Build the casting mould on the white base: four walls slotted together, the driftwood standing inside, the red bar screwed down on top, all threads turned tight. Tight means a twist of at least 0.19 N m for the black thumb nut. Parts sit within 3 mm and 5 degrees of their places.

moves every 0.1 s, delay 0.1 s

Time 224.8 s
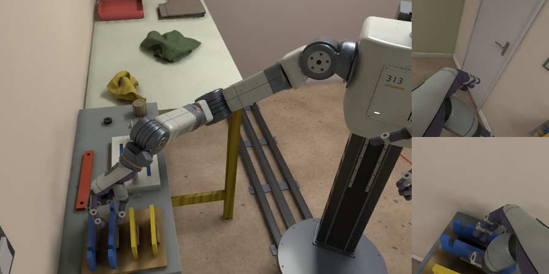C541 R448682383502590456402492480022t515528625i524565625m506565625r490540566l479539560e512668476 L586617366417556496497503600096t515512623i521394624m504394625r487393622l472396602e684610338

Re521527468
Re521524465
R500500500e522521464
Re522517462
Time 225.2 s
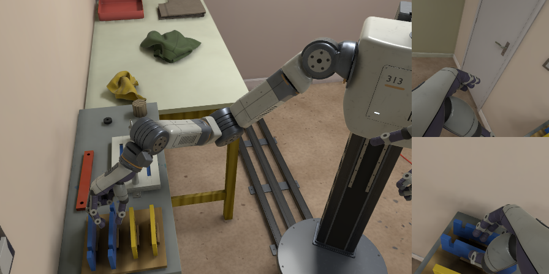C541 R448682382502590456402492480022t515528625i524565625m506565625r490540566l479539560e520679465 L586617366417556496497502600096t515512623i521394624m504394625r487393622l472396602e684610338

Re516511471
hold
hold
hold
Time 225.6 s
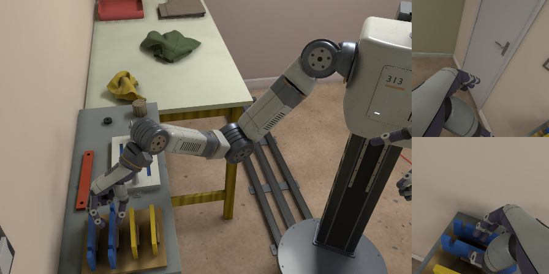C541 R448682382502590456402492480022t515528625i524565625m506565625r490540566l479539560e526683454 L586617365417556496497502600096t515512623i521394624m504394625r487393622l472396602e684610338

R500506501
R500512501
R500518501
R500519500499500500500
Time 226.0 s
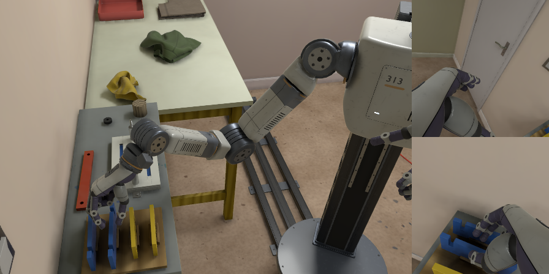C541 R448684383502590456402492480022t515528625i524565625m506565625r490540566l479539560e527684454 L586617366417556496497503600096t515512623i521394624m504394625r487393622l472396602e684610338

R500518500
R500515500
hold
R500504500
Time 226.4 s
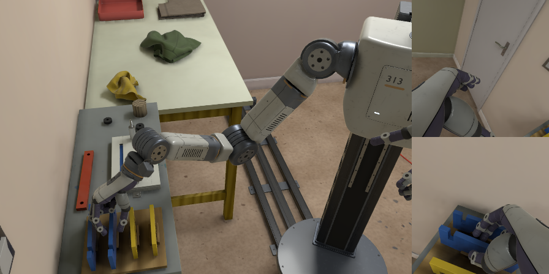C541 R448690383502589455402492480022t515528625i524565625m506565625r490540566l479539560e529686456 L586617366417556496497503600096t515512623i521394624m504394625r487393622l472396602e684610338

hold
hold
hold
Rt501512499i498495500m498493498
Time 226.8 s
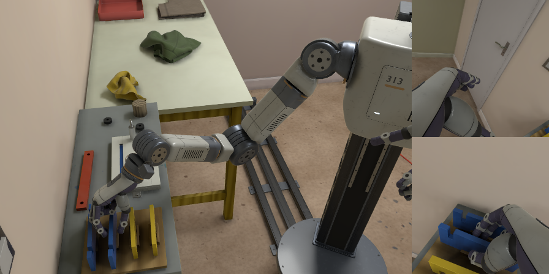C541 R448691383502589455402492480022t515528625i524565625m506565625r490540566l479539560e530687456 L586617366417556496497502600096t515512623i521394624m504394625r487393622l472396602e684610338

Rt502517496i498491498m498491497
Rt502518495i498491497m499491496
Rt503518493i499491497m500492496
Rt503520492i499491497m500492496
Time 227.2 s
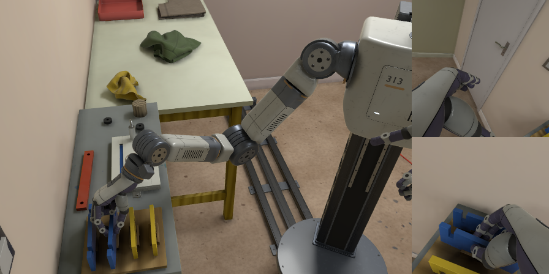C541 R448691383502589455402492480006t516539623i522560624m504558623r490540566l479539560e530687456 L586617366417556496497502600096t515512623i521394624m504394625r487393622l472396602e684610338

Rt502520491
Rt502519491
Rm501492495
hold
